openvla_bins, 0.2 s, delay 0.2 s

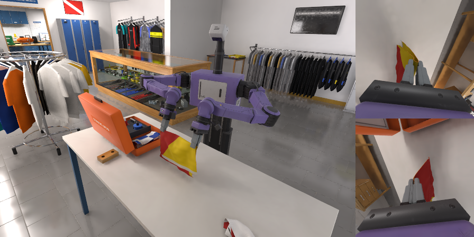R -86 64 1170, -29 95 13, 65 10 76, 3. L 84 138 1016, -29 95 13, -65 -10 -76, 12. Base. Camera 776, 2 -91 -41

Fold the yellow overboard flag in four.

126 127 125 128 128 128 8 126 127 126 128 128 128 18 128 128 128
